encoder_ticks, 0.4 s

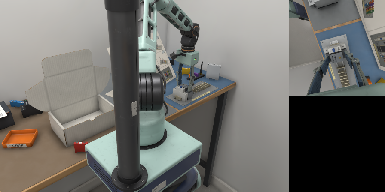R joints 37 47 -39 90 34 55 3, 278 -487 74, 0 0 -100, 100 0 0, 60. Torso joints 429. Base. Camera -419 376 617, 67 -56 -49, -65 -76 0
2464,2580,1601,3077,2435,2677,2082,60,429,0,0,2048

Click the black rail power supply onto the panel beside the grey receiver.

2461,2578,1598,3075,2432,2684,2086,60,429,0,0,2048
